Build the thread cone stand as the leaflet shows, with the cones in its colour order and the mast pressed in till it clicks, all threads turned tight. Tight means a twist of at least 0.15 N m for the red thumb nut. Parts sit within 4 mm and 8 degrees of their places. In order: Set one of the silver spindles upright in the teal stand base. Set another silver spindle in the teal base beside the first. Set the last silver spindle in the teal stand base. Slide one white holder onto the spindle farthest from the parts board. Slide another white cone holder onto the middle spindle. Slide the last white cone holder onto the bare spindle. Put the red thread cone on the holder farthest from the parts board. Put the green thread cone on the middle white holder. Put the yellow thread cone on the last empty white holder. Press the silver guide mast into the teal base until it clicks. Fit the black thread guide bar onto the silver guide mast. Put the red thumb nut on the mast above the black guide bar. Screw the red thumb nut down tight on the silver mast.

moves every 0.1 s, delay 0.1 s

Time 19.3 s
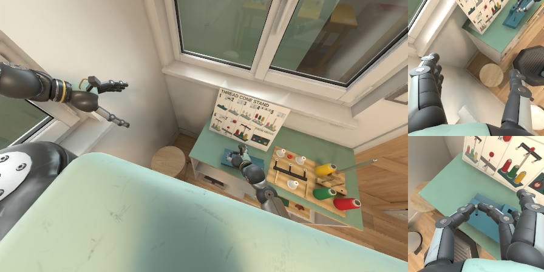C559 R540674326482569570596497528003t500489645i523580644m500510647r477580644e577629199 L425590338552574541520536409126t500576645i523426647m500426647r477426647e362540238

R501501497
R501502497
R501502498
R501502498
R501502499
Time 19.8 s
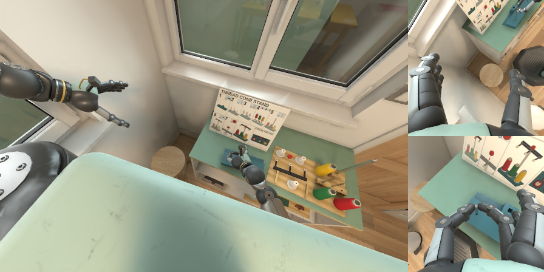C559 R540675325482569570596497528003t500489645i523580644m500510647r477580644e577629198 L425590338552574541520536409126t500576645i523426647m500426647r477426647e362540238

R500502499
R500502499
R501503499
R501503499
R500503499
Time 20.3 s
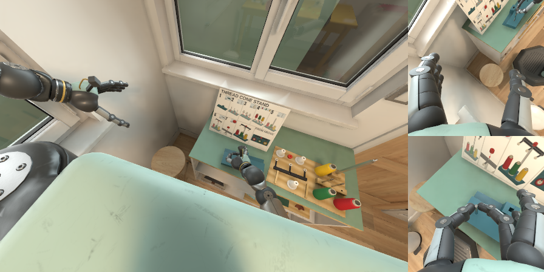C559 R540677325482569570596497528003t500489645i523580644m500510647r477580644e577629198 L425590338552574541520536409126t500576645i523426647m500426647r477426647e362540238

R500504499
R500504499
R500505499
R501505499
R501504499
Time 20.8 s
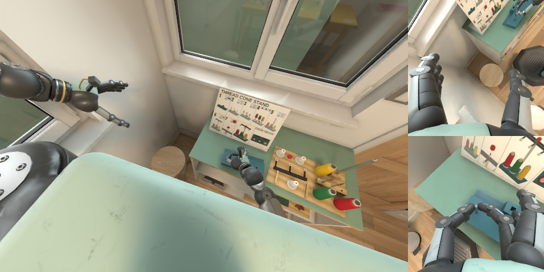C559 R540680325482569570596497528003t500489645i523580644m500510647r477580644e576629198 L425590338552574541520536409126t500576645i523426647m500426647r477426647e362540238

R500504499
R500505499
R501505499
R501503499
R501499499
